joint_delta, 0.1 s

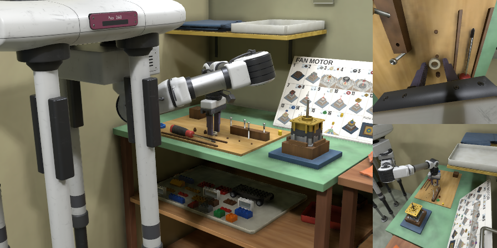R joints 53 105 -94 118 -78 80 -34, 668 46 808, -1 0 -100, -99 -13 1, 38. Torso joints 519. Base. Camera -696 -983 1309, 73 62 -27, 64 -77 -2

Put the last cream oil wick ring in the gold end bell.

R500500500500500500500497 B500500500
